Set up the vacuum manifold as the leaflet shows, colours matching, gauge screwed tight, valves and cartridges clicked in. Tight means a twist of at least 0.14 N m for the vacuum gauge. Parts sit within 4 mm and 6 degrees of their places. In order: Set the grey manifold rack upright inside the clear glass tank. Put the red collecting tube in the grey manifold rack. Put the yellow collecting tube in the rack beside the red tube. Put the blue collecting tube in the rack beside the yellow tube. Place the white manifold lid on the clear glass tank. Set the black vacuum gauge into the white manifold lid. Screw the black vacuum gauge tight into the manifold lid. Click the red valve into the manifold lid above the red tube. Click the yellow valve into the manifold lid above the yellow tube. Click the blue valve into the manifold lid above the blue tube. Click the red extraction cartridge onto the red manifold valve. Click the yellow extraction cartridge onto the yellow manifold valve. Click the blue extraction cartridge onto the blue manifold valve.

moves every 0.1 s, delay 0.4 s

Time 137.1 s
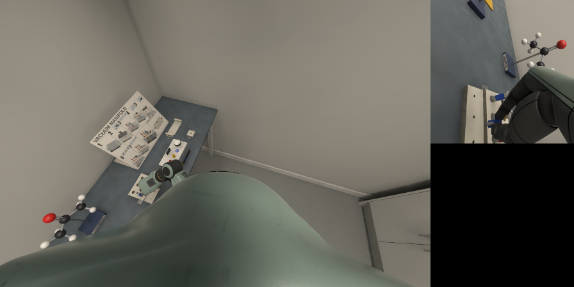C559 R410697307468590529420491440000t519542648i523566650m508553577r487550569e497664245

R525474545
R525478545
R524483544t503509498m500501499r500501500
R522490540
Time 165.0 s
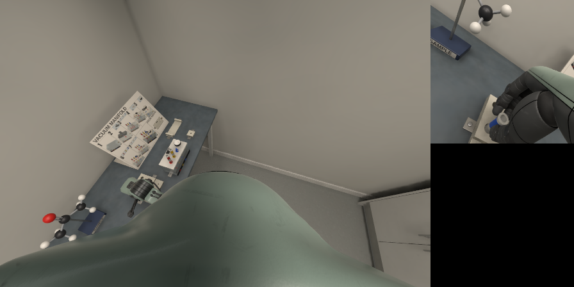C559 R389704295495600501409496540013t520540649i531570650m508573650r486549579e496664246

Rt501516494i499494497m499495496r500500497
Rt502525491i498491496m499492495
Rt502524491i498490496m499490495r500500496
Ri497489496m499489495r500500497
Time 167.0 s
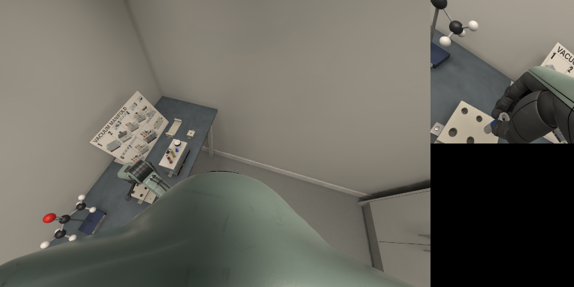C559 R394682313495600501409495540004t519545648i530566650m507569650r486551568e486663255

R534481543
R538483540501500500500
R542486536
R543489530
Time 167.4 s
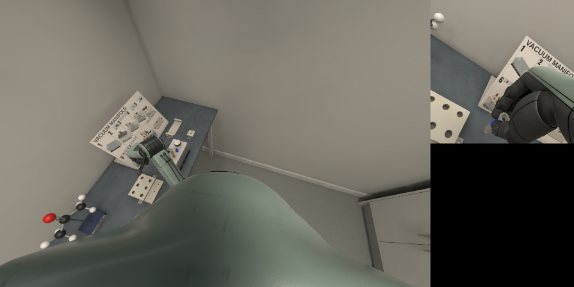C559 R405672333494600501409494540004t519545648i530566650m507569650r486551568e482661266

R541492524
R536497517
R531502512
R522508507
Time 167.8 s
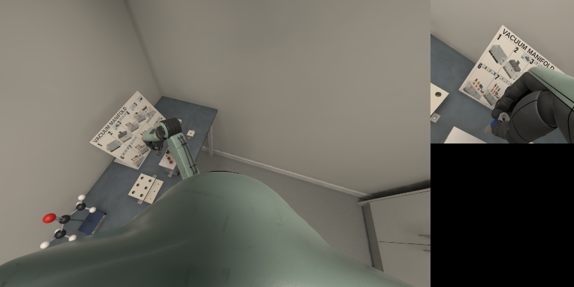C559 R423665349493600502409493540004t519545648i530566650m507569650r486551568e484659275

R513513503
R505509500
R501503499
hold
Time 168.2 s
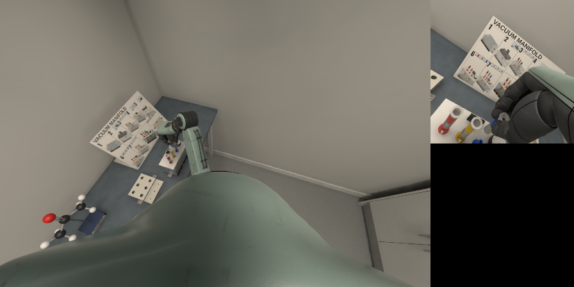C559 R437666355494600502409493540004t519545648i530566650m507569650r486551568e488658277

hold
R500501500502500501500
R500502500
R500502499502501501500
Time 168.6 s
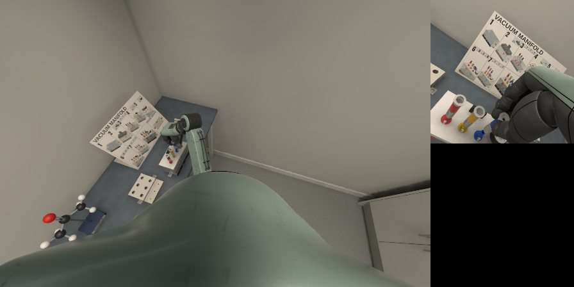C559 R438669355494600502409494540004t519545648i530566650m507569650r486551568e489659276

R499503500
R499505500
R500506500
R500506500
R500506500
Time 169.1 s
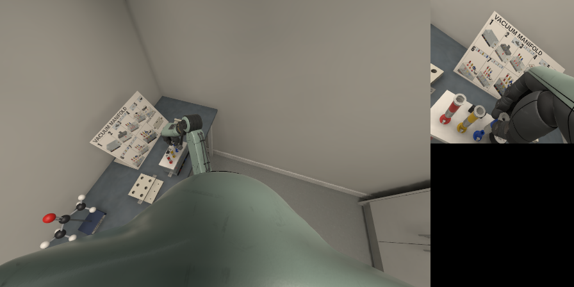C559 R438669355493600505409491540004t519545648i530566650m507569650r486551568e490660273

hold
hold
hold
R500505501
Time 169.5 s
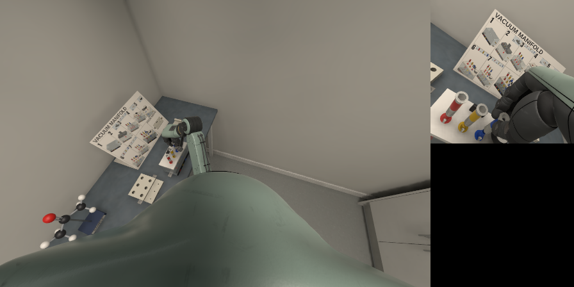C559 R438672355493600505409491540004t519545648i530566650m507569650r486551568e490660272

R500508501
R501510500
R501512500
R500514501
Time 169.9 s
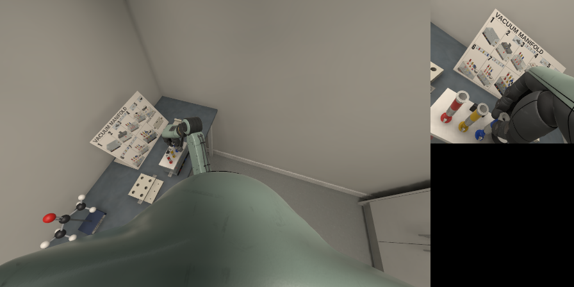C559 R438672355493600505409491540004t519545648i530566650m507569650r486551568e490660272

R500515501
R500513500
hold
hold
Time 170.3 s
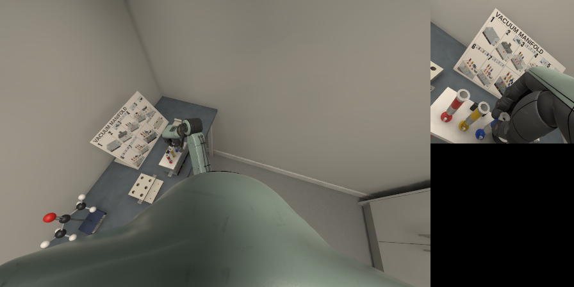C559 R438673356492600506409491540003t519545648i530566650m507569650r486551568e490660272

hold
R500509500t501511497i499494498m500494498
R500507500t499500500i500499500m500499500
R500506501t500499500i500501500m500501500
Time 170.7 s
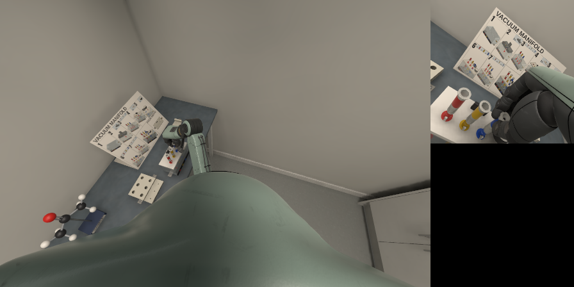C559 R438674356492599506409490540003t519545648i530566650m507569650r486551568e490660272

hold
Rt500500499i500501500m500501500
Ri500502500m500501500
Rt500496500i499506500m500505500r500500501
R500499500t501491500i500512499m500510500r500498506
R500487500t501488500i500515499m501513500r500497508
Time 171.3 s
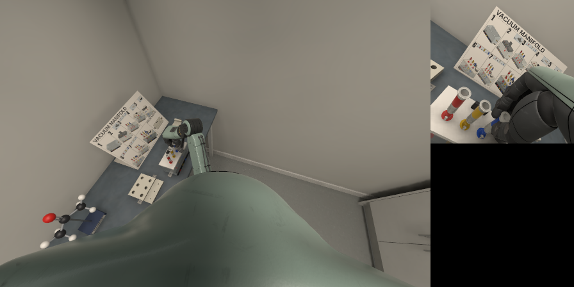C559 R438675355493600505409491540007t519543649i530567650m507571650r486551568e490660271

R500473499501501501500t500489500i501512500m501511500r500498508
R501462495502508505500t500489500i500509500m501509500r500500505
R502457490503516508500t500490500i500508500m500509500r500500503
R503458484505519510500t500489500i500509500m500510500r500500502
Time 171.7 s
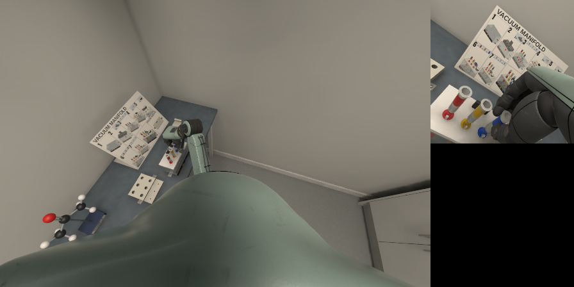C559 R438674355493600505409491541022t519536648i530576649m507579650r486549572e490660272

R503461480506519510500t500489500i500510500m500510500
R502468481505517508500t500490500i500509500m500508500
R502477483505514506500m500504500
R501491487503509504500
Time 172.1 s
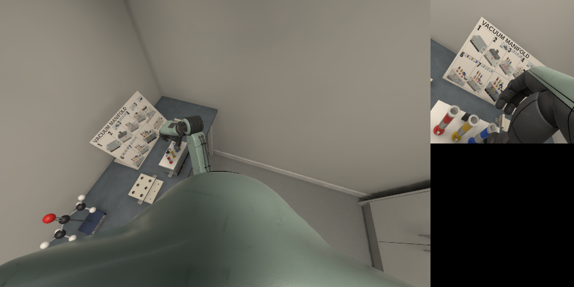C559 R438657353486598511418482554049t519523648i530590649m508592650r486548578e491661268

R501503491502505502500
R501505495501502501500
hold
hold
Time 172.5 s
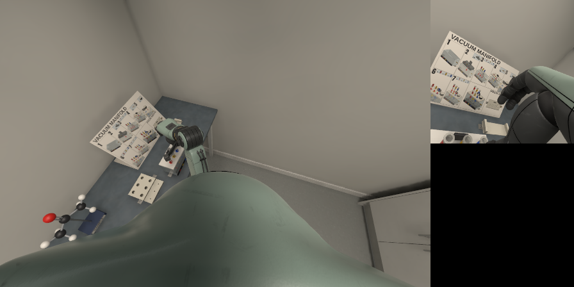C559 R439645345479595523435468569070t519512648i531600649m508601650r486548579e493663258

hold
hold
hold
hold
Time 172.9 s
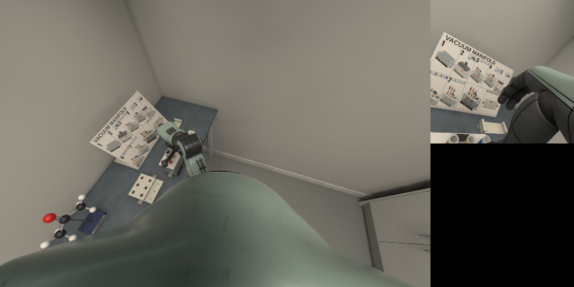C559 R439646344478594525438467571070t519511648i531600649m508601650r486548579e494663254

hold
hold
hold
hold
